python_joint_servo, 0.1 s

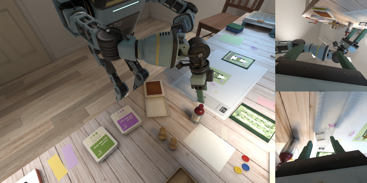R joints 117 5 -87 50 76 -71 24, 714 -40 795, 30 10 -95, -37 93 -2, 60. L joints 73 49 -64 127 -150 8 -154, 463 18 886, 41 -91 0, 91 41 1, 110. Torso joints 309. Camera 868 -485 1285, -55 39 -74, 65 75 -9
right.servo_j([2.047, 0.095, -1.525, 0.872, 1.322, -1.245, 0.423])
right.gripper.move(0.060)
left.servo_j([1.279, 0.852, -1.119, 2.223, -2.621, 0.135, -2.688])
left.gripper.move(0.110)
torso.move(0.309)

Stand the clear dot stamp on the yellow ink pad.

right.servo_j([2.042, 0.096, -1.526, 0.871, 1.319, -1.241, 0.424])
left.servo_j([1.280, 0.852, -1.120, 2.222, -2.621, 0.134, -2.688])
